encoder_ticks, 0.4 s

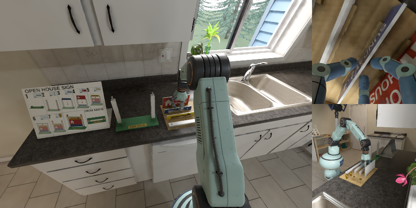R joints 38 37 83 6 54 -15, 446 -350 50, 1 0 -100, 90 -44 1, 27, tips 0 -21 147, 18 11 147, -19 11 147. Torso joints 285. Base. Head -37 41. Camera 39 159 634, 60 -45 -66, -60 -80 0
2478,2464,2995,2116,2666,1876,27,0,-21,147,18,11,147,-19,11,147,285,0,0,2048,1627,2517

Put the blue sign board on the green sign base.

2477,2470,3003,2117,2651,1875,11,0,-13,147,10,6,147,-12,7,147,285,0,0,2048,1629,2517
